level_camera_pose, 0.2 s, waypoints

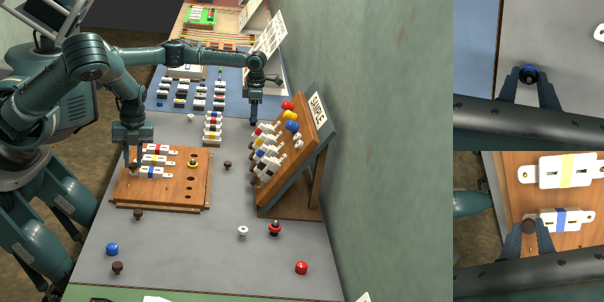R -205 737 1299, 1 100 0, 99 -1 15, 22. L 161 761 1741, 5 100 0, -1 0 -100, 29. Base. Camera 1595, 4 46 89, 100 -8 0
R449684575501600500599499515022 L540690685505600500499500400029 B500500500

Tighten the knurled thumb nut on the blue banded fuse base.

R449684575501600500599499514032 L540690685505600500499500400000
